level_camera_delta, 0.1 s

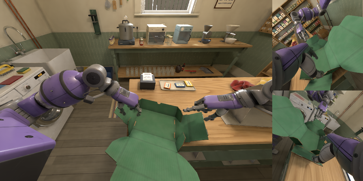R 301 362 224, -6 100 3, -92 -7 40, 38, tips 21 32 125, 24 127 113, 6 43 75, -12 63 118. L -23 358 236, 8 100 -1, -99 8 14, 32, tips 15 -14 124, 15 -79 125, 6 -44 74, -10 -40 66. Base. Head 20 42. Camera 1379, 0 67 74, 100 0 0

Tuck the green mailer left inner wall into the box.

R500500500500500500499t500500500i500499501m500500500r500503503 L492514496500498498491t500495500i500504499m500500499r500500500 E500500
